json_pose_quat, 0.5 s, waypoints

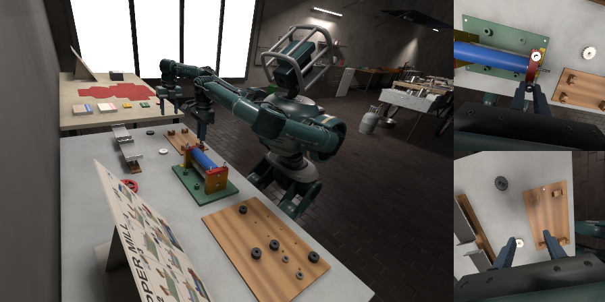R 427 -380 160, 0 -1 -100, -100 1 0, 55. L 397 -106 143, 0 0 -100, 0 -100 0, 17. Base. Camera 790 593 522, -53 -70 -48, -82 56 11
{"right": {"position": [0.427, -0.380, 0.160], "rotation": [0.003, 0.703, -0.711, 0.002], "gripper": 0.055}, "left": {"position": [0.397, -0.106, 0.143], "rotation": [0.000, -1.000, 0.002, 0.000], "gripper": 0.017}, "base": [0.000, 0.000, 0.000]}

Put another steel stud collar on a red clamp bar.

{"left": {"position": [0.397, -0.107, 0.133], "gripper": 0.013}}
